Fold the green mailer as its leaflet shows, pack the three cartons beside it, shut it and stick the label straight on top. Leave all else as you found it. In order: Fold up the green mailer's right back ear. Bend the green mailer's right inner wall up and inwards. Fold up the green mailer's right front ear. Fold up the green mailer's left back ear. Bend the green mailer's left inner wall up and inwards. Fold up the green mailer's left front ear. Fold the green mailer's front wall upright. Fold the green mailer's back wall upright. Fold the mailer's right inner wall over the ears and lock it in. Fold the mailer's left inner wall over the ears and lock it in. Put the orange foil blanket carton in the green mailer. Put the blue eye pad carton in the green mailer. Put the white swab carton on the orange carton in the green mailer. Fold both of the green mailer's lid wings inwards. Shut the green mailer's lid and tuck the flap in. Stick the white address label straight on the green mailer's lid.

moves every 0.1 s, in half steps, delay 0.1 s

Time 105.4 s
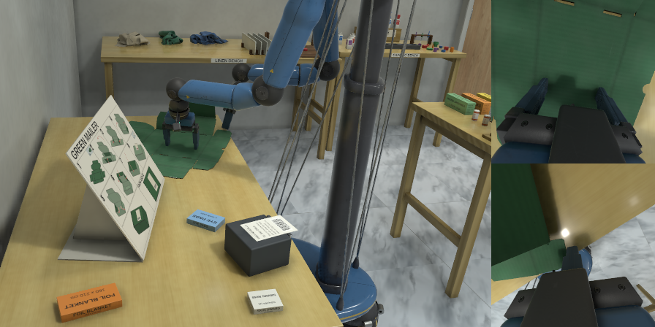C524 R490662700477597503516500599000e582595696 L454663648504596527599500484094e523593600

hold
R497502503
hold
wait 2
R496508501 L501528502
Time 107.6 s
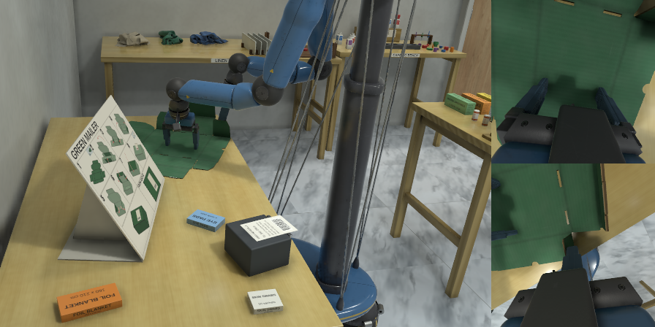C524 R487649677478597504516500599000e575596700 L454663648504596527599500484094e522593600

R489542458 L501526502
R491548471 L501508502
R492540484 L499490498500496500460
R496496498 L485482491499478498460
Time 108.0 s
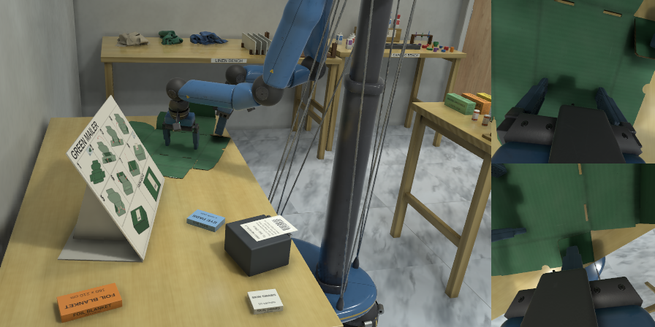C524 R485658668478597504516500599000e570597700 L454662648504596527599500484094e523593600

R503448510 L469482481496460498460
R508422522 L463486476495452497460
R502420524500492500540 L461488475495450497460
R471448496500458500540 L461492475493450495460
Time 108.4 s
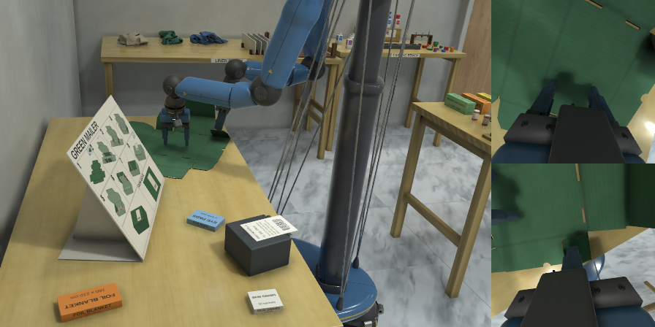C524 R485650670478597503516501599000e571596700 L448659644500597525599498510057e522593600

R438480463498420501540 L460492476493450495460
R423496447498402501540 L460492476495450497469
R424502449500400503540 L461492475495450497500
R432518458500400503540 L463490474495450497500
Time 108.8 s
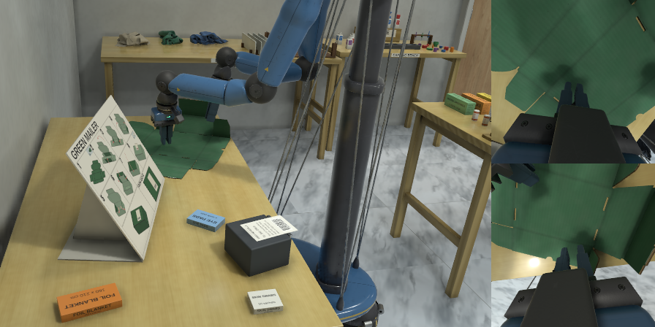C524 R471643662480597488456501590032e556597694 L438657638494598519585496552000e516591600

R439540470500400503540 L466490474495450497500
R449560485498400504540 L464490475493450495500
R462570498498408504500 L464490475493452495500
R471562503498440501500 L464492472495452497500
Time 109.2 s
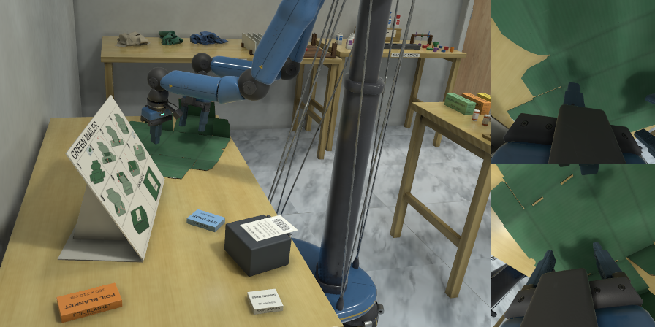C524 R459653657492597476406501534090e539594691 L430654633491599511559496581000e510588601

R480546504500476500500 L467494470495450497500
R490532503 L472494466495450497500
R500522503 L477496462495454497500
R507512505 L484500459496472498500
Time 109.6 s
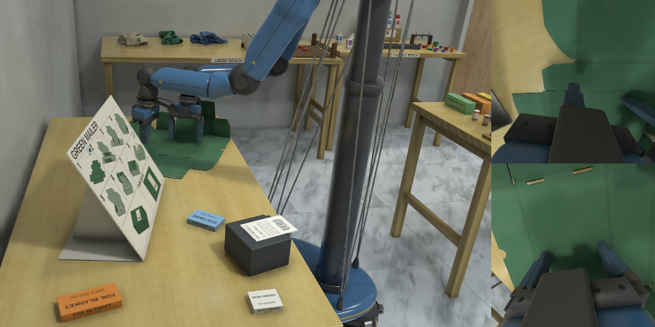C524 R455662658496597475401500516093e534592690 L423653625491600504525499597000e504585601

R509512508 L487506459499490498500
R513512513 L490514459
R517512517 L492520462
R518512519 L496528473
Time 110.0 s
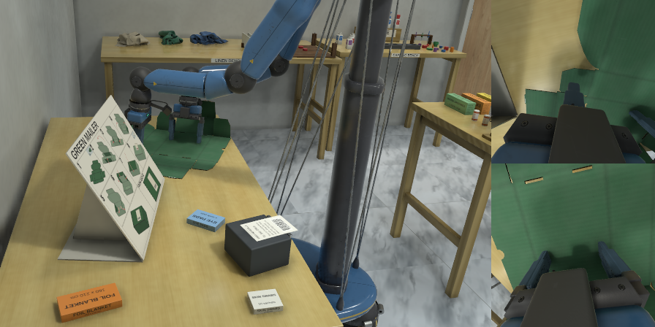C524 R455662658496597474401500516094e535592690 L420655617492600502516499599000e502585599

R519512520 L498534481498500501500
R518512519 L500530490
R516512516 L499522498
R510520510 L498510501
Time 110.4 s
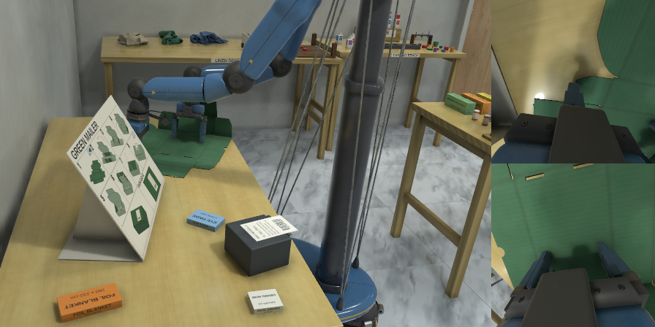C524 R458662661496596474401500516094e538593692 L420661612492600501516500599000e501584598

R507526505
L500502500
hold
hold
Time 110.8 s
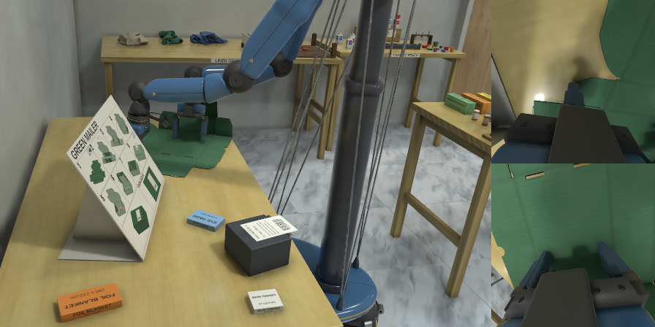C524 R458662662496597474401500516094e538593692 L420662612491600501516500599000e501584598

hold
hold
hold
L495502504
L493502504
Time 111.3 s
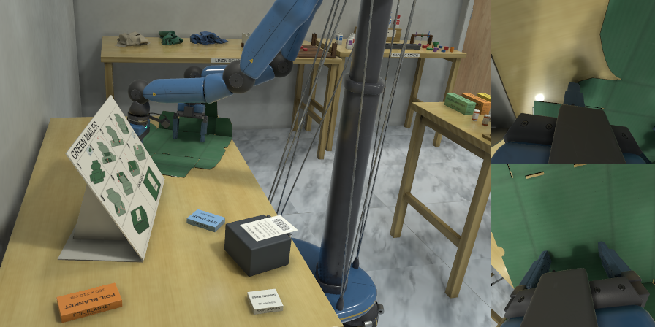C524 R458662662496597474401500516094e538593692 L420663612491600501516500599000e501584598

L493502504
hold
hold
L492502491
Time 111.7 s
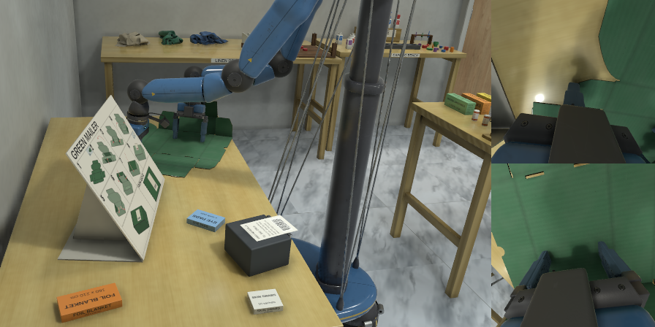C524 R458662662496597474401500516094e538593692 L419663613491600501516500599000e500584598

L488502482502502499500
L490506490
L495512504
L497508513
